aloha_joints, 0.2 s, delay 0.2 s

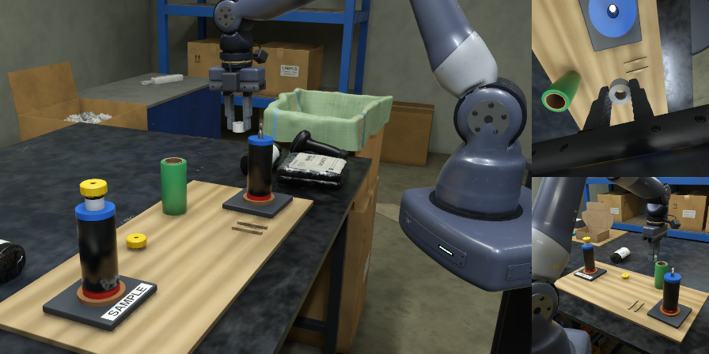R joints 42 40 73 0 70 -95, 428 -329 231, -5 5 -100, -80 59 6, 26. Torso joints 542. Base. Camera 715 761 509, -29 -90 -33, -95 30 3
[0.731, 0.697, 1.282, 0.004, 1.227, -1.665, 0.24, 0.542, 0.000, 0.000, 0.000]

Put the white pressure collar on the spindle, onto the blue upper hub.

[0.898, 0.620, 1.306, 0.004, 1.226, -1.811, 0.00, 0.542, 0.000, 0.000, 0.000]
